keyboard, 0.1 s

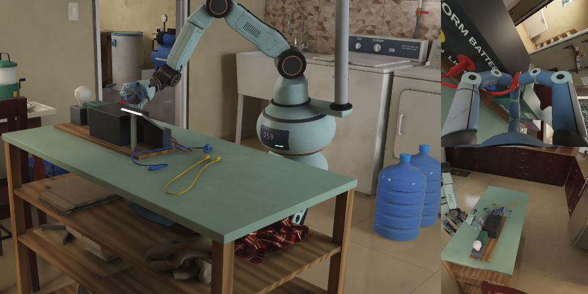R -363 439 2036, -65 35 -67, -74 -46 48, 11, tips 0 -12 132, 14 8 130, -10 6 131. Base. Camera 565, 1 28 96, 100 -3 0

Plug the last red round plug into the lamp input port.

> d2 r2 w3 k2 j2 x10 thumb 0 1 -1 index -2 0 0 middle 2 -1 -1
